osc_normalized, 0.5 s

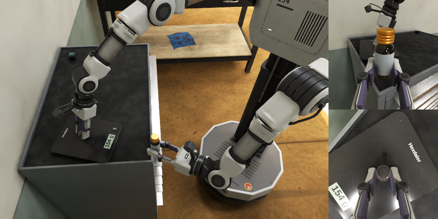R 782 -401 40, 35 0 -94, 0 -100 0, 25. L 680 -136 97, 26 -96 -5, -96 -26 0, 27. Camera 957 152 780, -47 -42 -78, -66 75 0

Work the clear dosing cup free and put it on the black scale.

[0.004, 0.001, -0.018, 0.000, -0.005, 0.000, 0.11, 0.001, 0.001, -0.001, 0.000, 0.000, 0.000, 1.00]
